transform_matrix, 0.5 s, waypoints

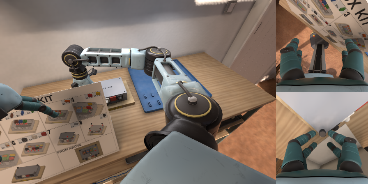R 504 -285 97, -2 8 -100, -99 -13 0, 29, tips 19 -23 131, 19 22 131, -19 22 131, -19 -22 131. L 409 -53 265, 0 0 -100, 0 -100 0, 112, tips 19 66 131, 19 -66 131, -19 -66 131, -19 66 131. Base. Head -59 45. Camera 96 -72 543, 36 -60 -71, -86 -51 0
right matrix: 0.130 -0.991 -0.015 0.504 -0.988 -0.130 0.083 -0.285 -0.085 0.004 -0.996 0.097; gripper: 0.029; thumb: 0.019 -0.023 0.131; index: 0.019 0.022 0.131; middle: -0.019 0.022 0.131; ring: -0.019 -0.022 0.131
left matrix: 1.000 0.000 -0.002 0.409 0.000 -1.000 0.002 -0.053 -0.002 -0.002 -1.000 0.265; gripper: 0.112; thumb: 0.019 0.066 0.131; index: 0.019 -0.066 0.131; middle: -0.019 -0.066 0.131; ring: -0.019 0.066 0.131
base: 0.000 0.000 0.000
head: -1.031 0.786

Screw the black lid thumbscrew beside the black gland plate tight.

right matrix: 0.980 -0.181 -0.084 0.487 -0.180 -0.984 0.019 -0.298 -0.086 -0.004 -0.996 0.097; gripper: 0.026; thumb: 0.019 -0.021 0.131; index: 0.019 0.019 0.130; middle: -0.019 0.018 0.130; ring: -0.019 -0.018 0.130
left matrix: 1.000 0.000 -0.002 0.409 0.000 -1.000 0.001 -0.053 -0.002 -0.001 -1.000 0.266
